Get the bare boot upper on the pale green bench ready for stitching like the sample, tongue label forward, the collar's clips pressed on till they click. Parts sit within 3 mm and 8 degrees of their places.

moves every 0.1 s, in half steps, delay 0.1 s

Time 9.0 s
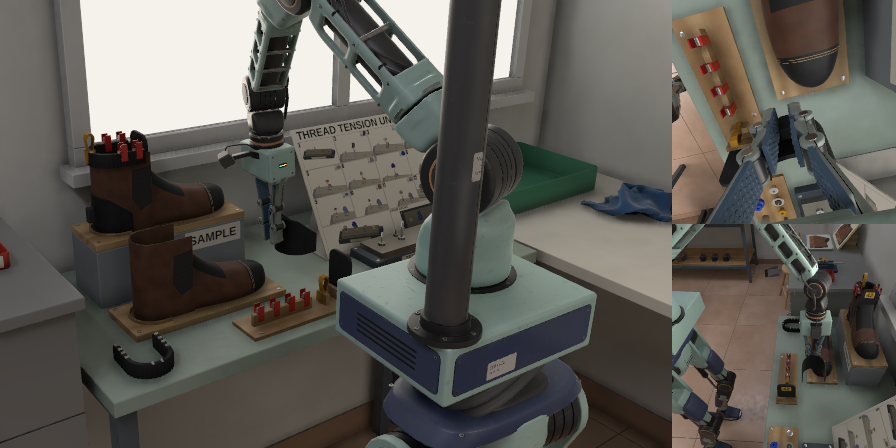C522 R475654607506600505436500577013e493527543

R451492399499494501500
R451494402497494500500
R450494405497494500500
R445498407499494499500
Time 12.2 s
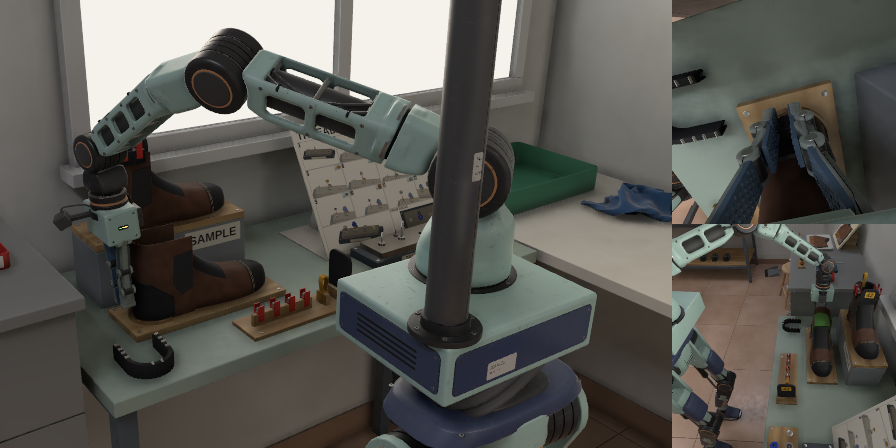C522 R412674574507600504439501579013e466558525

hold
hold
R501504501500500500511
hold
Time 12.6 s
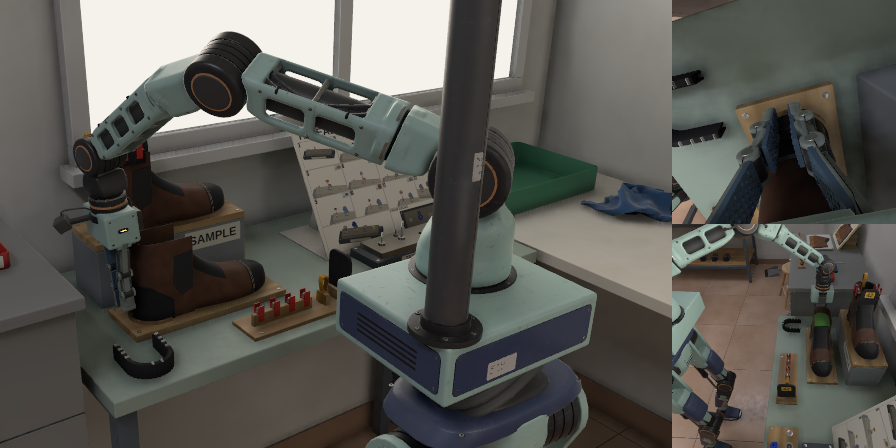C522 R412674574507600504439502579013e466559525

hold
R500500500
hold
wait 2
R497474497
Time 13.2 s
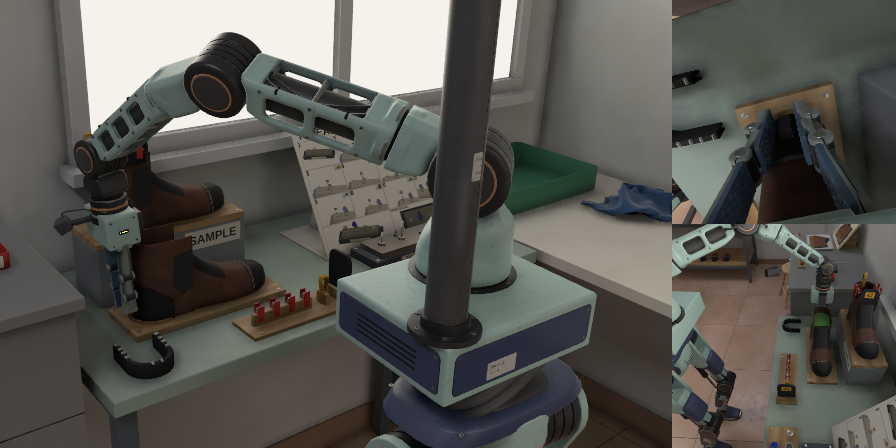C522 R412675574507600504439502579024e466559525

R495446497
R492418497
R490404495
R490398495
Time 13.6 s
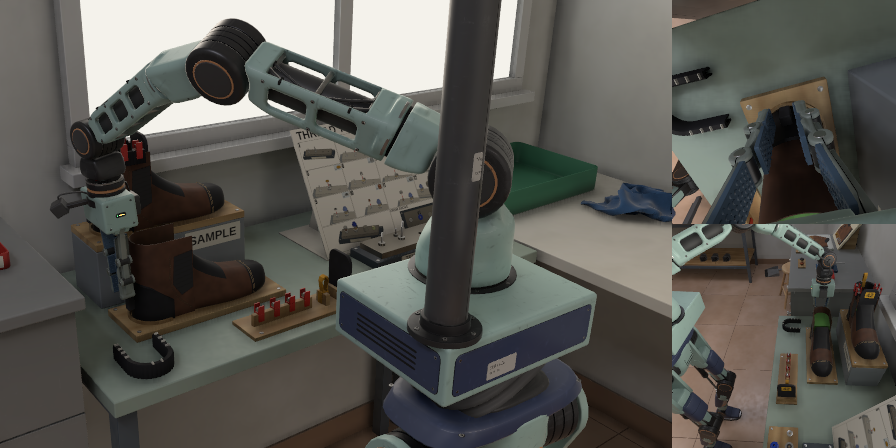C522 R410662574507600504439501579024e468550523

R492398494501498499510e512460484
R496420493501484499500e512464481
R499444487503464497500
R507476483504448496500
